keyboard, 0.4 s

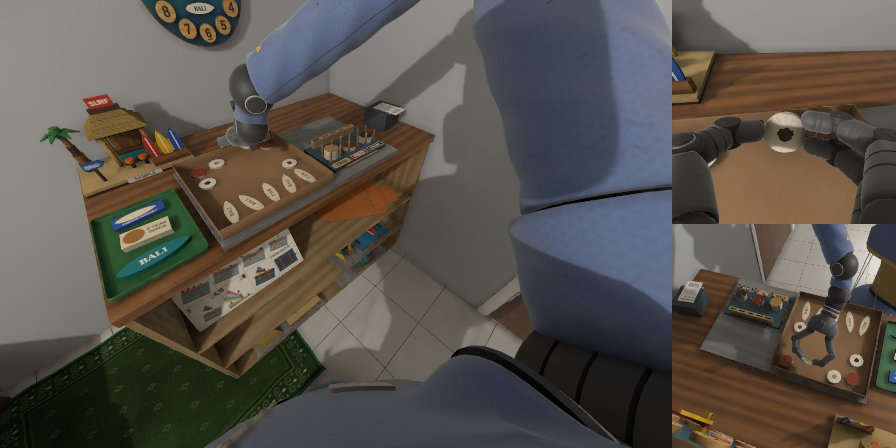R -316 374 728, -44 50 75, 86 0 51, 38, tips 0 -31 159, 15 27 159, -15 33 161. Base. Camera 456, 0 74 67, 100 0 0

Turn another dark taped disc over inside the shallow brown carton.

> a13 f1 w12 i11 q9 j8 x15
